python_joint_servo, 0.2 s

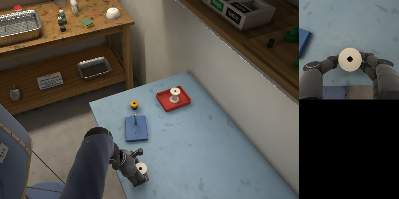R joints 127 38 -124 135 -59 -11 -97, 666 -138 49, 41 10 -91, 16 -99 -4, 42, tips 0 -32 177, 15 32 178, -15 32 178. Torso joints 555. Base. Camera 612 -594 1017, 14 66 -74, 98 -20 1
arm.servo_j([2.208, 0.657, -2.156, 2.352, -1.027, -0.197, -1.690])
arm.gripper.move(0.042)
arm.move_thumb(0.000, -0.032, 0.177)
arm.move_index(0.015, 0.032, 0.178)
arm.move_middle(-0.015, 0.032, 0.178)
torso.move(0.555)
base.move(0.000, 0.000, 0.000)

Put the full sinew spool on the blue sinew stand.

arm.servo_j([2.213, 0.659, -2.152, 2.352, -1.030, -0.191, -1.689])
arm.gripper.move(0.027)
arm.move_thumb(0.000, -0.021, 0.174)
arm.move_index(0.015, 0.023, 0.176)
arm.move_middle(-0.015, 0.023, 0.176)
